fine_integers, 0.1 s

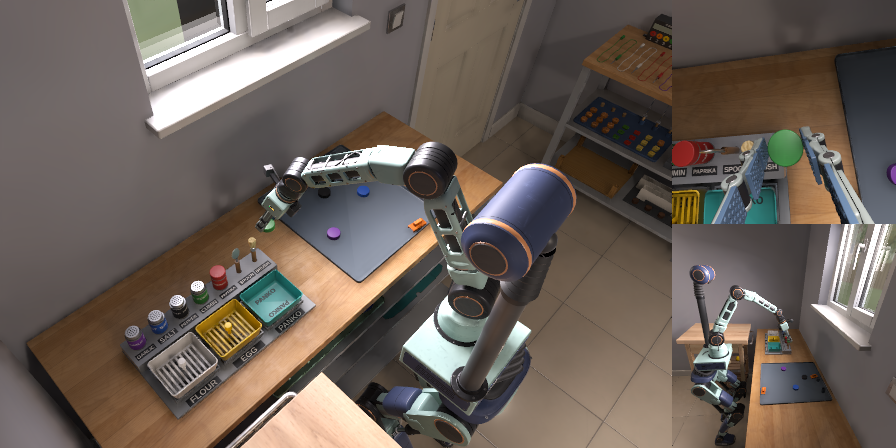R 617 142 188, 43 5 -90, 13 -99 0, 43. Base. Camera -187 792 1364, 42 -50 -76, -74 -67 4
61672,14247,18785,-30313,-1913,-6952,4290,0,0,0

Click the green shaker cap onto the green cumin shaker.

62033,19729,19871,-29756,-4051,-6828,3319,-6,3,0
